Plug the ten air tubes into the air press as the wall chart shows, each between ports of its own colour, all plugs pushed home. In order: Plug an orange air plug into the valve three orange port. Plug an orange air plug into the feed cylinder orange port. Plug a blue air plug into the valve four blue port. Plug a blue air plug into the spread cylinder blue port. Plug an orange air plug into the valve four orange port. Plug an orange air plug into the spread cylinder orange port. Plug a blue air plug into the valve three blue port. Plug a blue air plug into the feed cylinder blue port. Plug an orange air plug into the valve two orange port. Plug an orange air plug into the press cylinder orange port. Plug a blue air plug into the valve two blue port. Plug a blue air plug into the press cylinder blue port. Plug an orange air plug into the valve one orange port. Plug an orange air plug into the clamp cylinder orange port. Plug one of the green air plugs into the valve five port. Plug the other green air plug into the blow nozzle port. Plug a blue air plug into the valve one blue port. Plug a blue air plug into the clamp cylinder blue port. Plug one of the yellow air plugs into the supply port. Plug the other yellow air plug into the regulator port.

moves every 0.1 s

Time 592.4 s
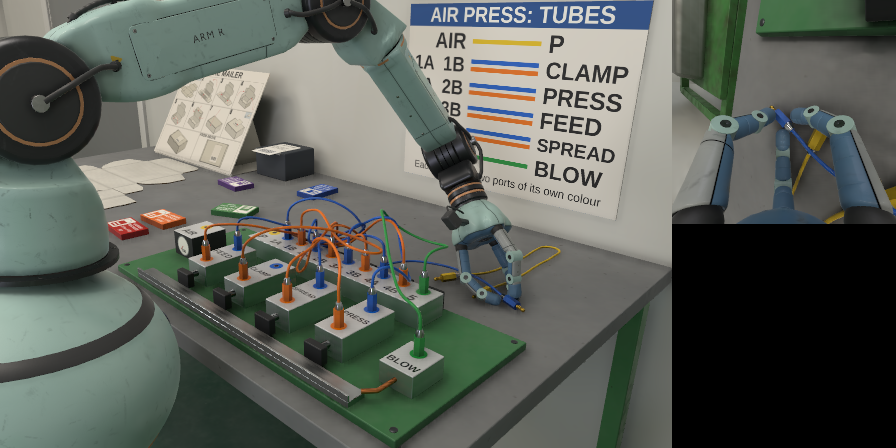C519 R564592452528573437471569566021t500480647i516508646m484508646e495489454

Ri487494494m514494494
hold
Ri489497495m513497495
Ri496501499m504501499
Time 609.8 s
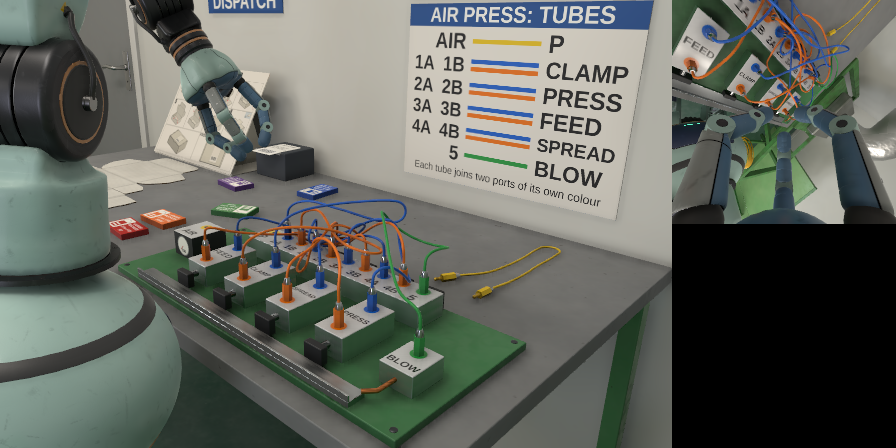C519 R467538466551582473570442458034t500474648i521512648m478513648e431422424

Rt500456504i541524503m461523503
Rt500449498i543525498m457525498
Rt500465496i533519495m467519495
Rt500480495
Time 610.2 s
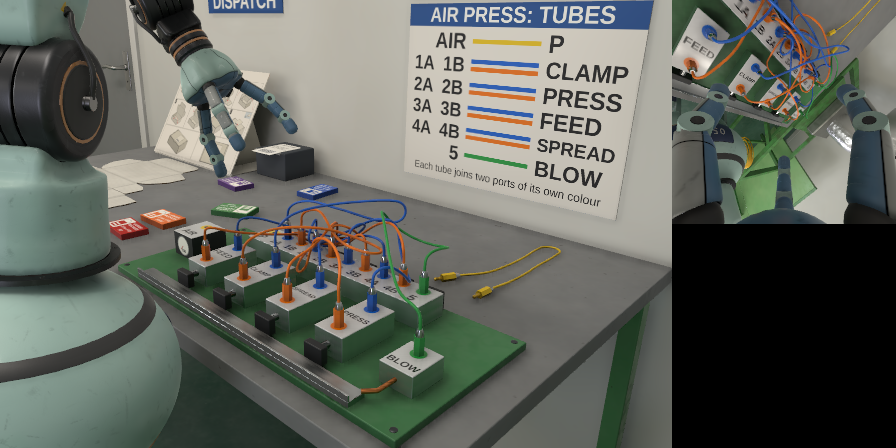C519 R467538466551582473570442458138t500423648i566538649m434539649e431422425

Rt500491497m492504497
hold
hold
R504489500504497500500t500514500i490494499m510494499
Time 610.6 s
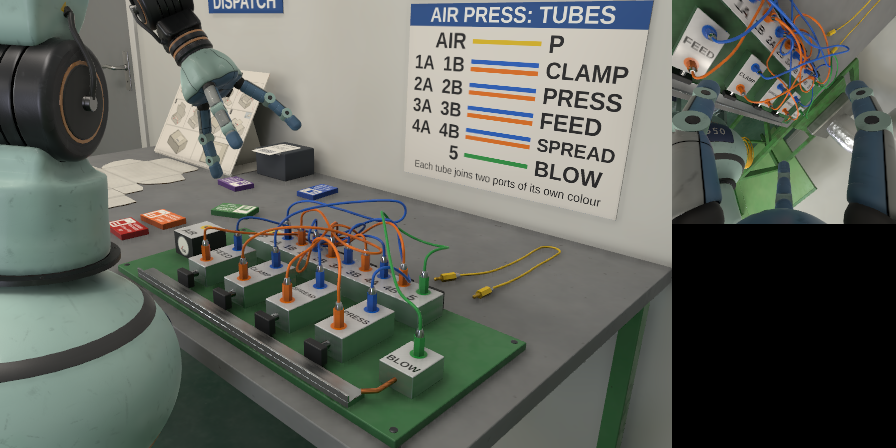C519 R467537466551582474570442458142t500416646i571541647m430540647e431422425

R509479500508494498500m510494500
R521480499509490496500m510495500
R533486501508486495500t500507499i492495499m510495499
R540491503506484494500t500506500i490494500m510494500
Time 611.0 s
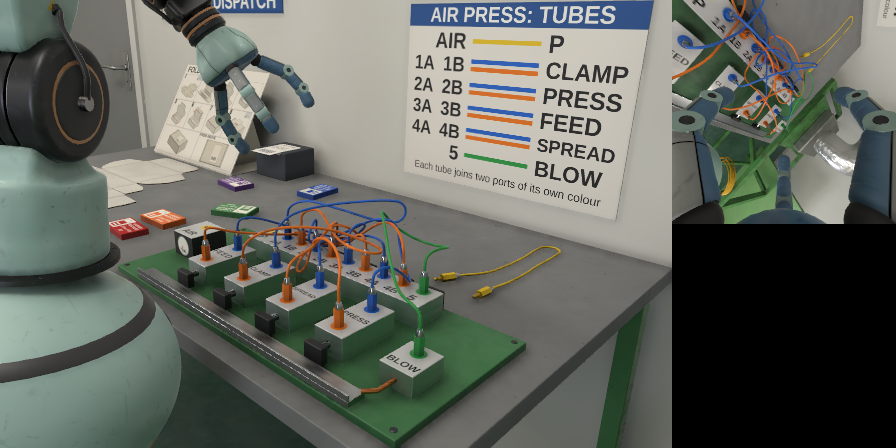C519 R478529467559581494574443463117t500433646i558533647m444533647e429419410

R542494504503483493500t500505500i489494500m510494500
R542497503501483493500t500506500i489494500m511494500
R540498503499483494500t500507500i490494500m510494500
R539499503497483495500t500508500i489494500m510494500
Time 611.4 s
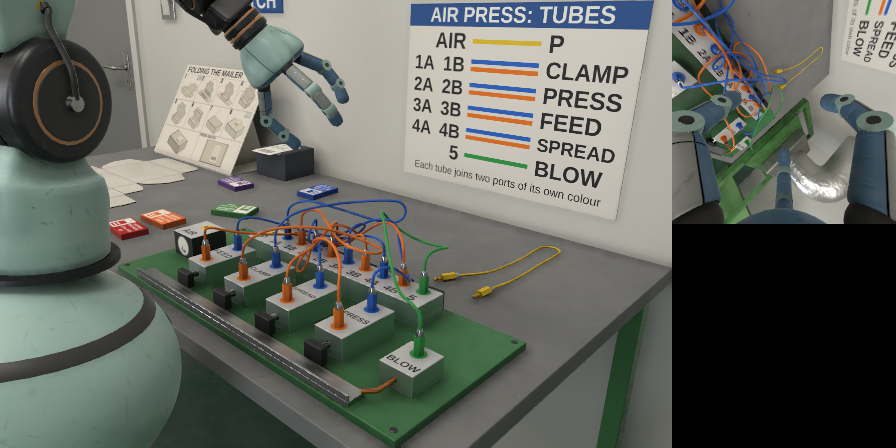C519 R497528469565575510575437482093t500441647i545526647m456526647e429419407

R539500503496482495500t500508500i489494497m510494496
R537500503496482496500t500509500i490494493m510494493
R535500502495483497500t500509500i490494489m510494489
R534501502494483497500t500509500i489494489m511494489
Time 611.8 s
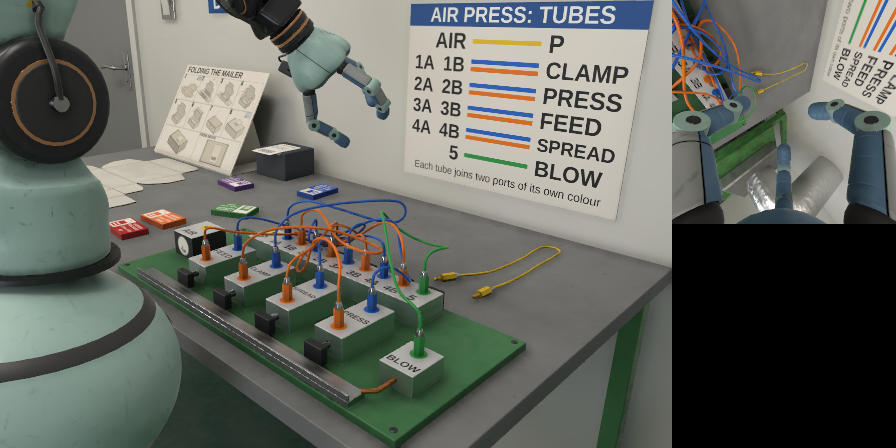C519 R513527470565573522573432507065t500451647i532518638m468518638e432419411

R533502502494483498500t500512494i490494492m510494492
R532503503494483498500t500512490i490494496m510494496
R531505502493484499500t500512488i492495499m508495499
R528507502492484500500t500512491m505497500
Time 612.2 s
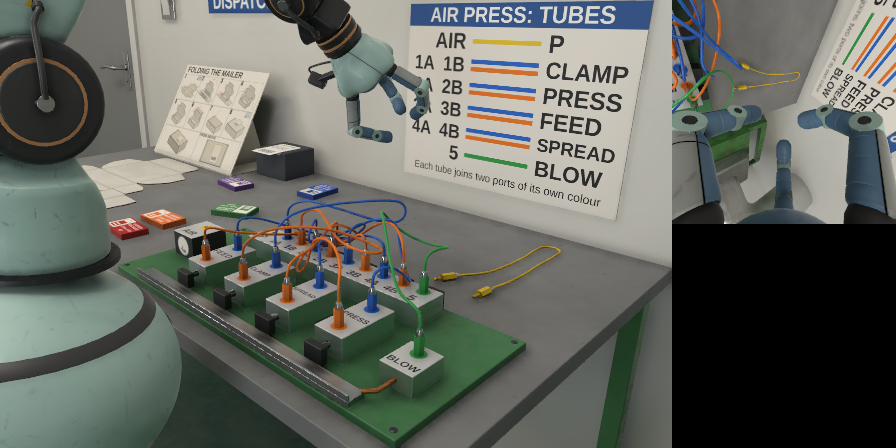C519 R527530471559575530567433533039t500466636i521512633m479512633e439421415

R527508503492484500500t500509495m503498500
R524510502492484500500t500507498
R523511502492484501500t500505499
R521513502492484502500t500505500
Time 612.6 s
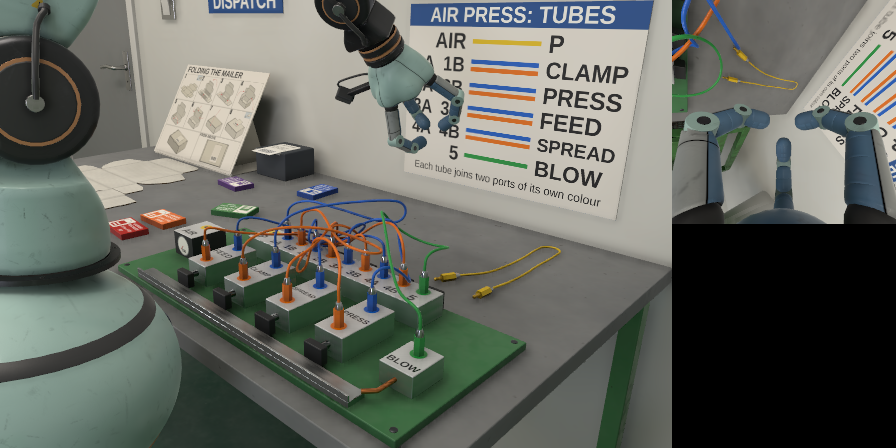C519 R537535472550579534557440556030t500475633i519511633m481511633e449425420

R519515502492485502500i499499499
R516517502492485503500t500504499i496498498m504498498
R513518502491484503500t500500499i499500500m501500500
R511519501491485503500t500501500
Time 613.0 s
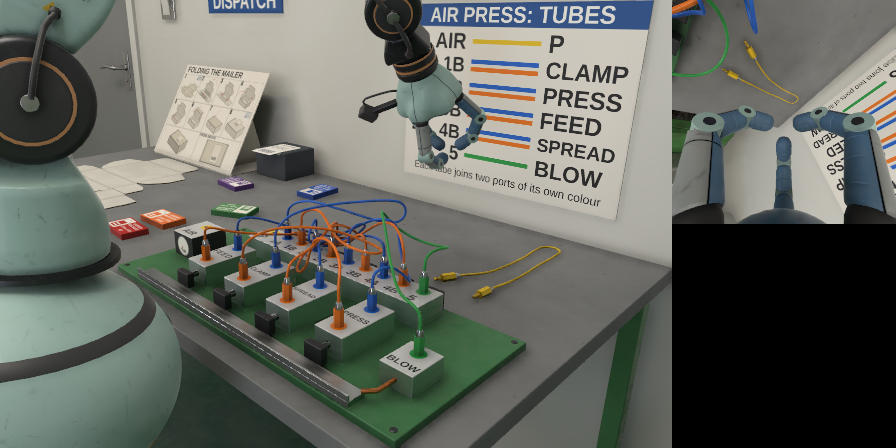C519 R543543473539586533543451576025t500478632i517510632m483510632e460430423

R510520501492485503500m498501501
R509520501492485503500
R507521501491485503500i501500500
R505521501491485504500
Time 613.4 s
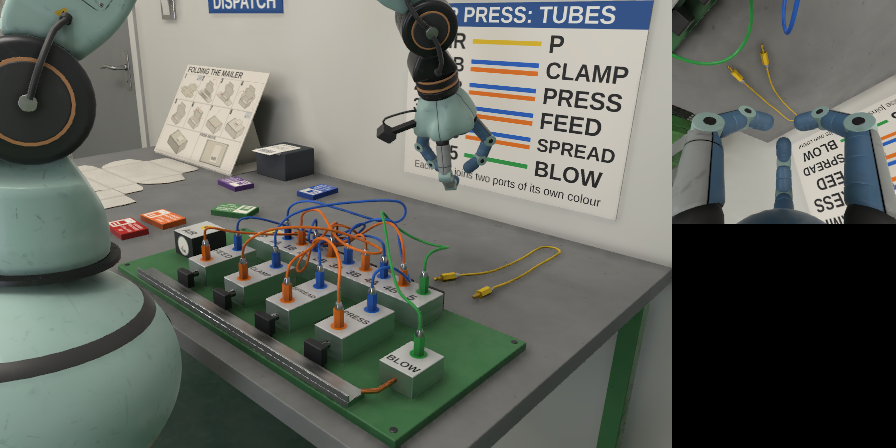C519 R547552473527592529526464590026t500479633i518510633m481510633e470436427

R504521501491485504500
R503522501491485504500
R502522501491485504500
R502523501491485504500
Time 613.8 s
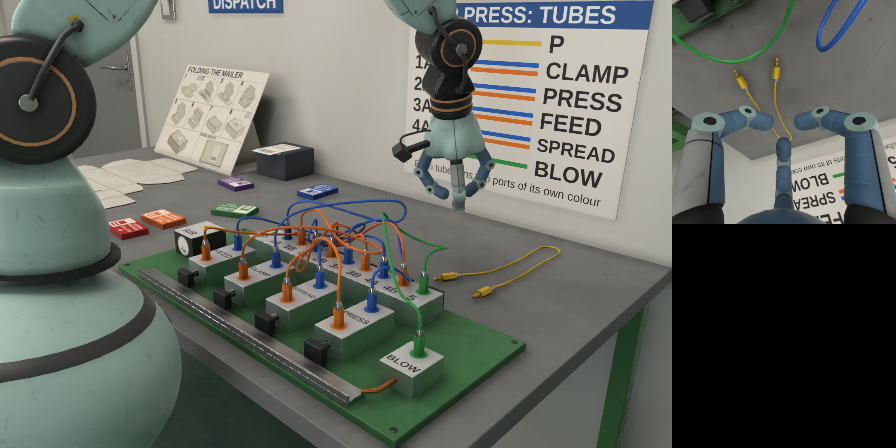C519 R548562473515597521505478597027t500479633i518510633m481510633e478444431

R501523501491486504500
R500524501491485504500
R500524501491485503500
R501525501490486503500
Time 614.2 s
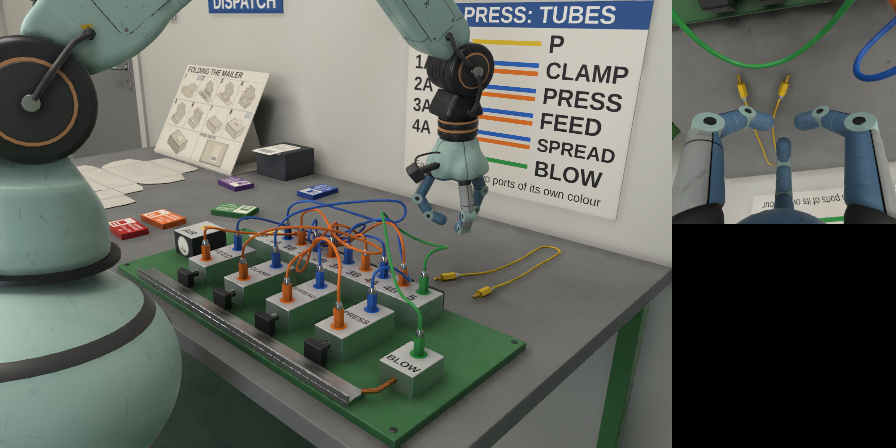C519 R547573473506599509484492598027t500479633i519510633m481510633e485453436

R501526501490487504500
R500526501494491503500
R500525501497495502500
R500515500498499501500
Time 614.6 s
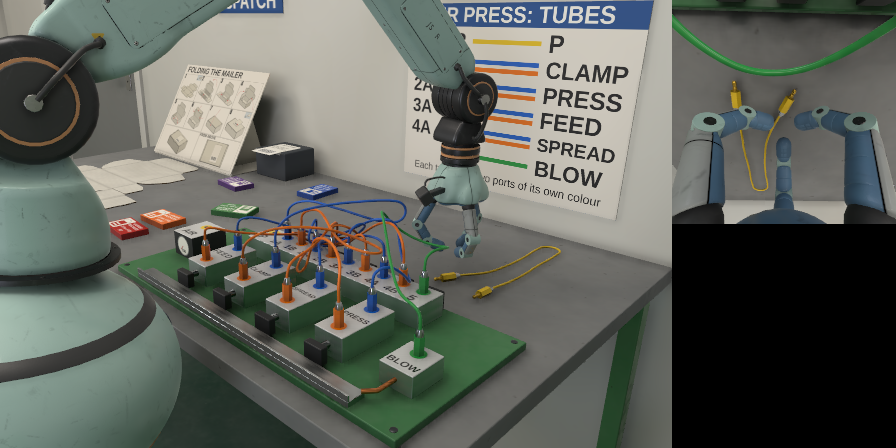C519 R547584473500600500473500596027t500479633i519510633m481510633e490463441

hold
R500500500500500500500
hold
hold
R498509501500499500500
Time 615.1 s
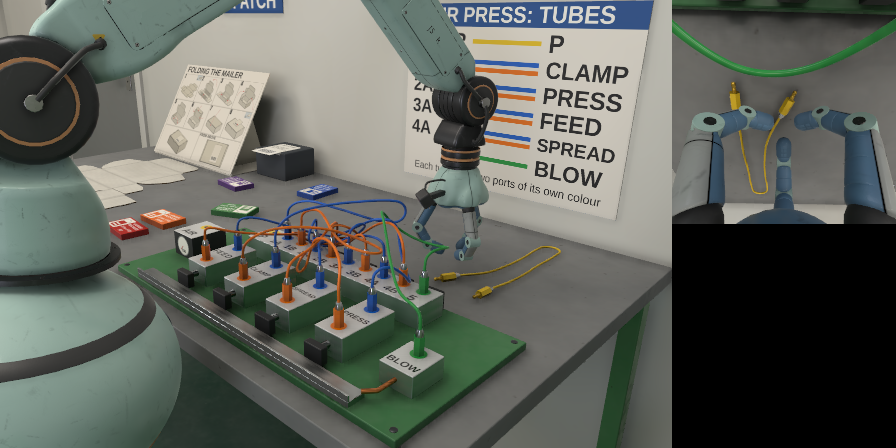C519 R548585473500600500472500596027t500479633i519510633m481510633e491464442

R495518503500497500500
R496520503500497500500
R498517502500497500500
R498514500
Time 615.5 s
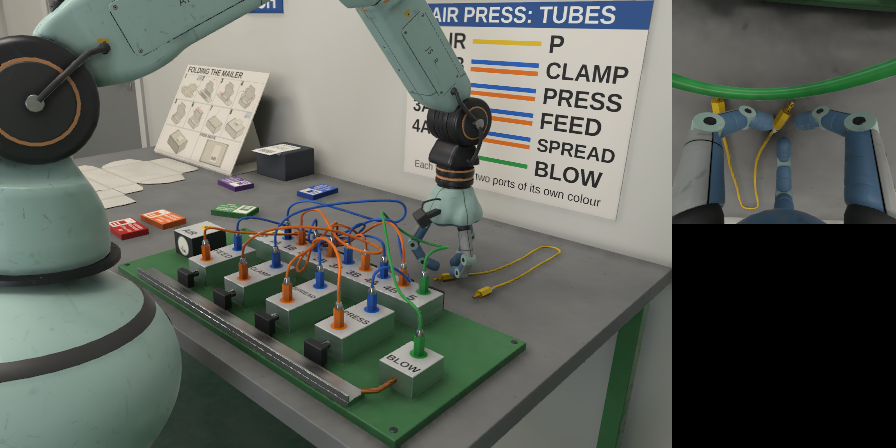C519 R546593474500600500468500595027t500479633i519510633m481510633e492469444

R499512500
R500511500
R500508500
R500504500
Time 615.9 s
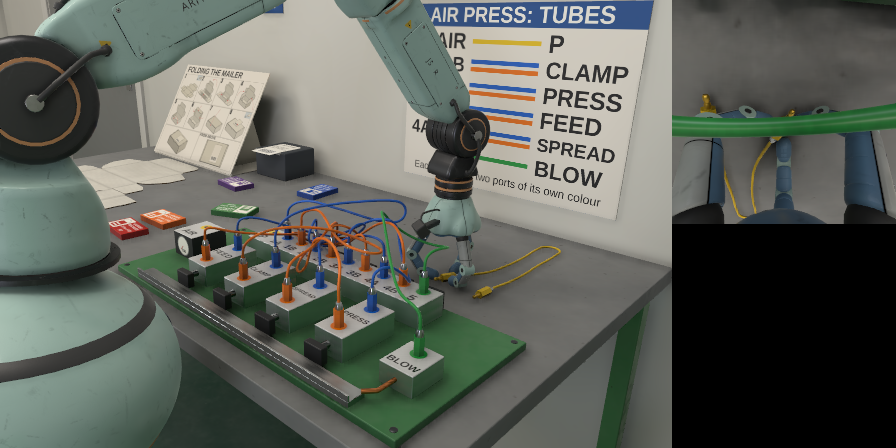C519 R546596474500600500468500595026t500479632i518510632m482510632e494471444

hold
hold
Rt500505500i496498500m504498500
hold
hold
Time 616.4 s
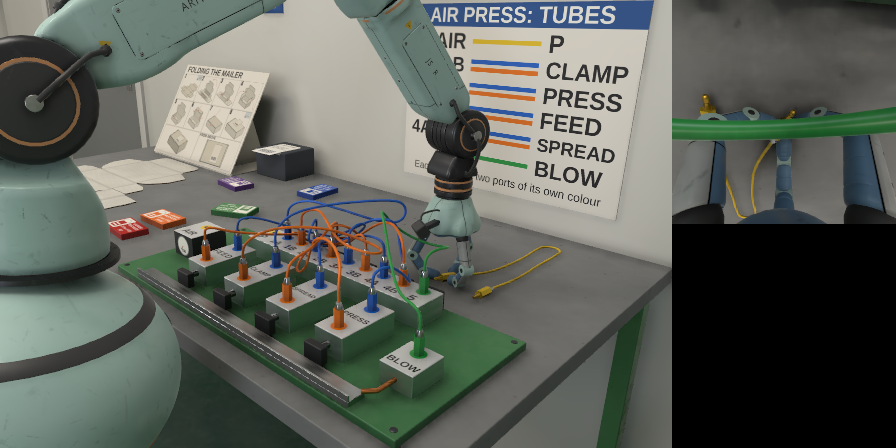C519 R546597474500600500468500595020t500483632i516509632m484509632e494472444

Rt500501501i499500501m504498501
Rt500501499i497498498m503498498
Rt500504497i493496496m506496496
Rt500507495i489494493m509495493
Rt500506496i491495494
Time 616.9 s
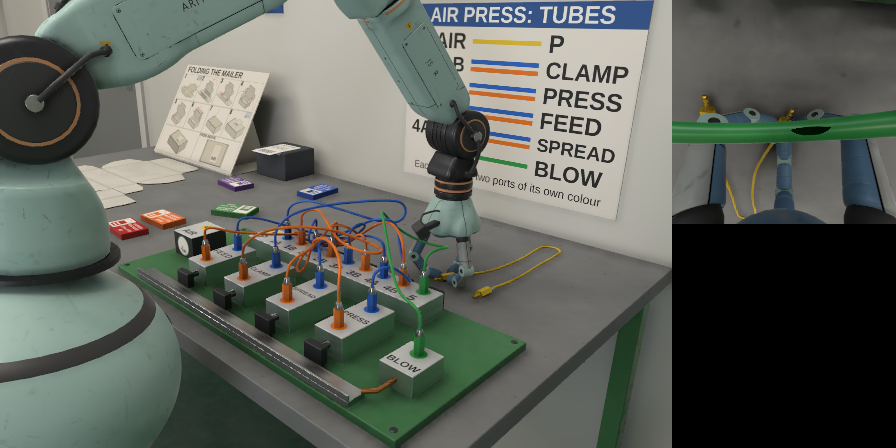C519 R546597474500600500468500595014t500484631i511508629m487509630e494472444

Rt500507497i493495496m508495495
Ri498495499m506494496
Ri500495500
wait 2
R500498500t500507496m505493496
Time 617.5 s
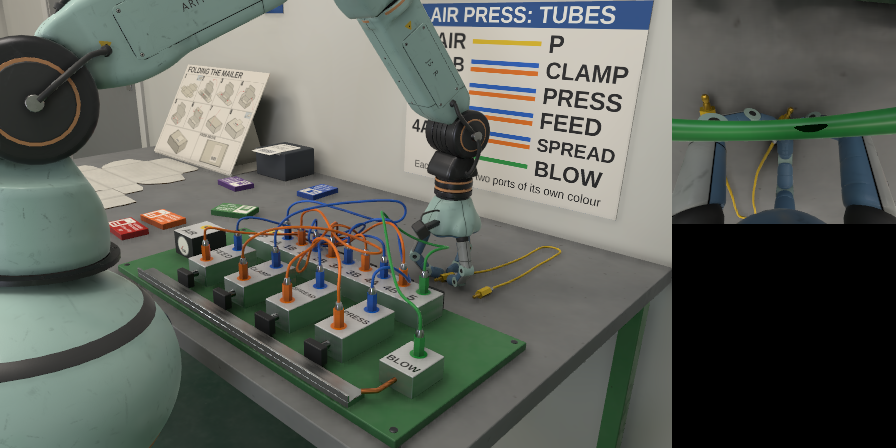C519 R546597474500600500468500595013t500484631i509508629m488509630e494472444

R500493500
R500489501i500495500m503493497
R499485502t500506497i502497501m501494498
R495478506500502500500t500504497i504498501m498495499
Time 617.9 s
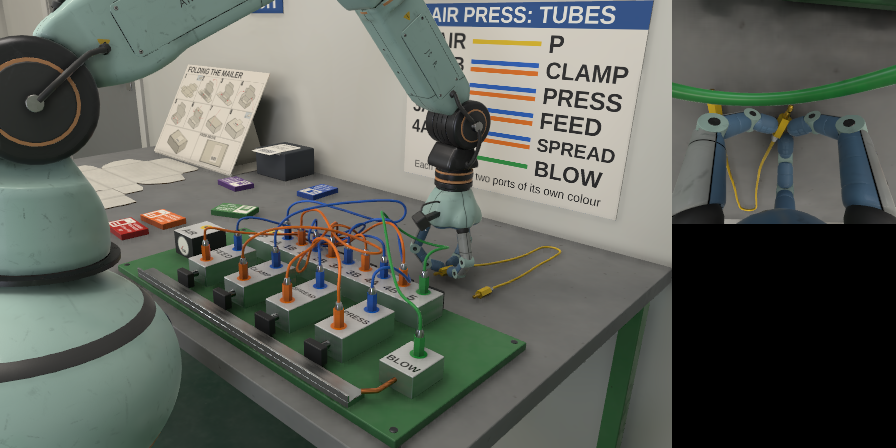C519 R546592474500600500468500595012t500484631i510507631m489508630e492469444

R491471512500505500500t500504498m497496500
R486467521500508500500m497497500
R482465529500510500500t500503498
R478466533500511501500t500505498i499496499m501497499
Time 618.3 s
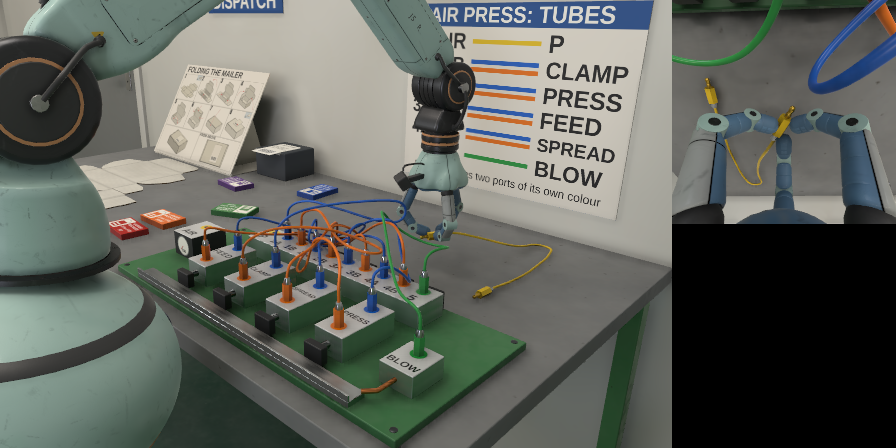C519 R540578483501600500479500598015t500484631i513508632m487508631e485460445

R477467535500512501500t500504499i495497497m504498498
R477469536500512500500m505497498
R476470537500512500500t500505498i494496496m506497497
R474473538500513501500t500506497i494495496m506495496
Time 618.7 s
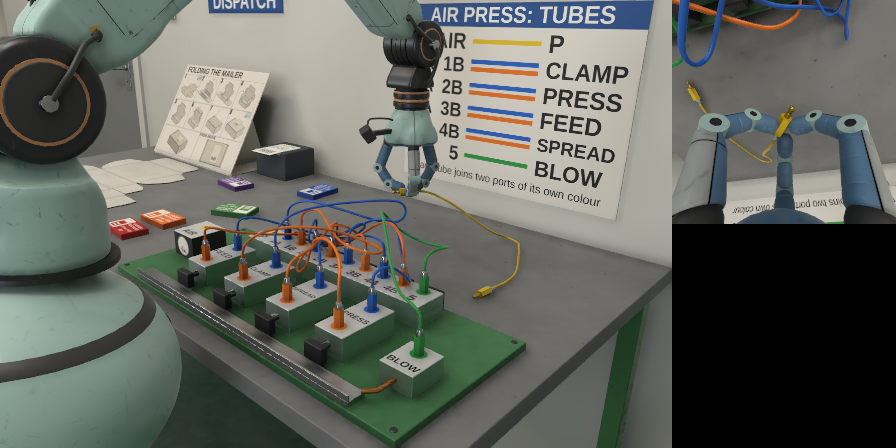C519 R529564499501600500497500600013t500485632i511508631m488508632e476454450

R472476539500514501500t500507497m506494495
R471482539500514500500
R469488540500514500500t500508496i495494496m507493494
R467495540501514500500
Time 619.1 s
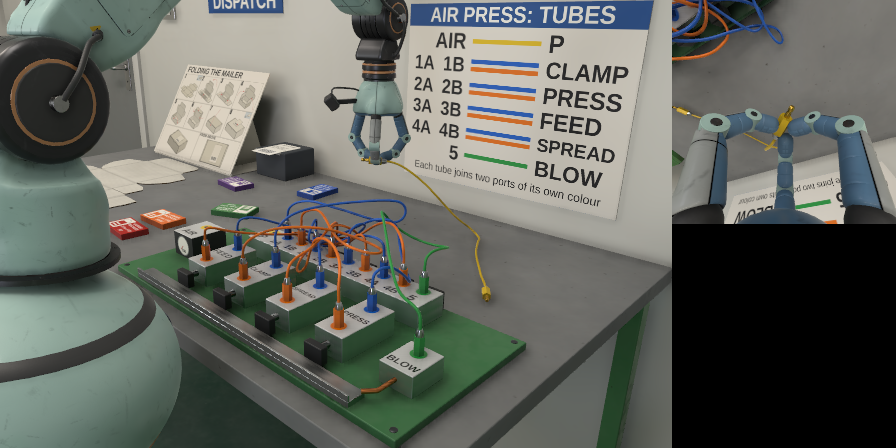C519 R516555516500600499519501598011t500485632i509508631m489508631e468454456

R465501540501514500500t500509495i495493495m508492493
R465508538500514501500
R465516536500514501500
R466523534501513500500
